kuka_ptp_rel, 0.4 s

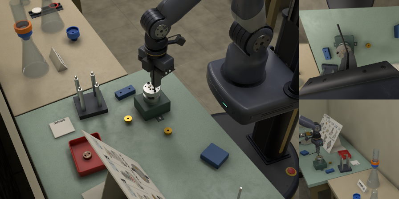R joints -4 18 105 0 57 161, 409 26 140, 0 0 -100, -39 92 0, 3. Torso joints 420. Base. Camera 741 886 1009, -24 -66 -72, -93 36 -2

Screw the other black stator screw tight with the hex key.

PTP_REL {A1 0.31, A2 0.01, A3 -0.25, A4 -0.01, A5 0.26, A6 -23.22}
GRIP(0.0)
